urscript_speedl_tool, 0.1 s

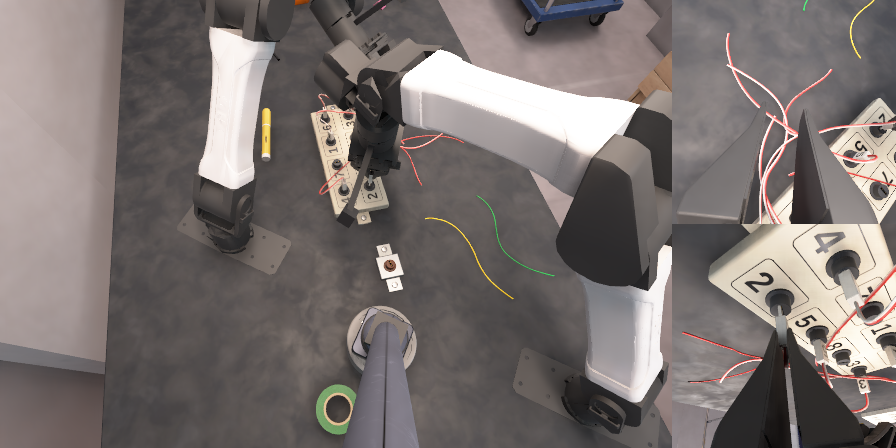R 64 538 361, 9 92 39, -98 1 22, 6. L 117 477 511, 59 59 -55, -59 -14 -79, 24. Camera 593, 0 90 44, 100 0 0

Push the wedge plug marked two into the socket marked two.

speedl(in_tool([0.007, 0.000, 0.005, -0.02, -0.17, 0.00]), a=5) # right
rq_move(255) # right
speedl(in_tool([0.000, 0.000, 0.000, 0.00, 0.00, 0.00]), a=5) # left
rq_move(174) # left
